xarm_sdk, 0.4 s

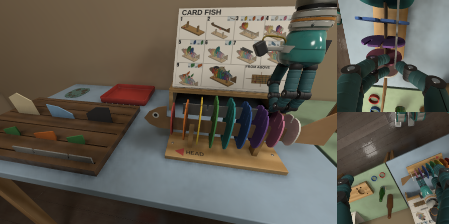R 316 -196 485, 0 0 -100, 0 100 0, 126, tips 0 -75 146, 12 74 147, -12 74 147. L 551 -21 131, -8 -3 -100, 93 35 -8, 9, tips 0 13 145, 12 -13 146, -12 -12 146. Base. Head 32 32. Camera 184 47 283, 72 44 -53, 52 -85 0
right.set_servo_cartesian([316.3, -195.9, 484.7, -179.9, 0.2, 179.9])
right.set_gripper_position(850)
right.move_thumb(0.0, -74.9, 145.6)
right.move_index(11.5, 73.6, 146.7)
right.move_middle(-11.5, 73.6, 146.7)
left.set_servo_cartesian([550.6, -20.9, 131.2, -175.2, 0.1, 110.8])
left.set_gripper_position(59)
left.move_thumb(0.0, 13.2, 144.9)
left.move_index(11.5, -12.7, 146.4)
left.move_middle(-11.5, -12.5, 146.1)
base.move(0.0, 0.0, 0.0)
head.move(31.6, 32.1)

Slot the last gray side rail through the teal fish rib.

right.set_servo_cartesian([316.5, -195.9, 484.5, -179.9, 0.2, 179.9])
left.set_servo_cartesian([550.0, -20.1, 154.2, -175.2, 0.2, 110.8])
left.set_gripper_position(64)
left.move_thumb(0.0, 13.3, 144.9)
left.move_index(11.5, -13.0, 146.4)
left.move_middle(-11.5, -12.7, 146.1)
base.move(0.1, 0.1, 0.0)
head.move(31.5, 32.0)
